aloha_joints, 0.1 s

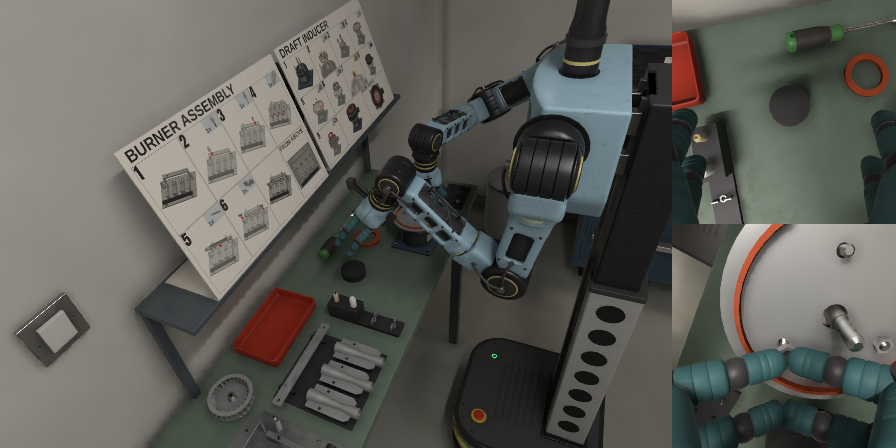R joints 47 29 -72 113 51 -101 45, 374 -76 93, 4 -7 -100, 87 49 0, 0, tips 19 -6 108, 19 10 110, -19 5 108, -19 -7 108. L joints 2 -6 -3 134 0 -107 78, 447 186 185, 48 -12 -87, -25 -97 0, 112, tips 19 66 131, 19 -66 131, -19 -66 131, -19 66 132. Torso joints 781. Base. Camera 49 920 876, 42 -66 -62, -89 -44 -13
[0.027, -0.108, -0.053, 2.341, 0.004, -1.861, 1.353, 1.00, 0.019, 0.066, 0.131, 0.019, -0.066, 0.131, -0.019, -0.066, 0.131, -0.019, 0.066, 0.132, 0.828, 0.514, -1.258, 1.969, 0.889, -1.770, 0.783, 0.00, 0.019, -0.006, 0.108, 0.019, 0.010, 0.110, -0.019, 0.005, 0.108, -0.019, -0.007, 0.108, 0.781, 0.000, 0.000, 0.000]

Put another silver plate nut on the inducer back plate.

[0.027, -0.108, -0.053, 2.341, 0.004, -1.861, 1.353, 1.00, 0.019, 0.066, 0.131, 0.019, -0.066, 0.131, -0.019, -0.066, 0.131, -0.019, 0.066, 0.131, 0.819, 0.513, -1.261, 1.964, 0.880, -1.764, 0.793, 0.00, 0.019, -0.004, 0.106, 0.019, 0.002, 0.104, -0.019, 0.000, 0.104, -0.019, -0.002, 0.105, 0.781, 0.000, 0.000, 0.000]
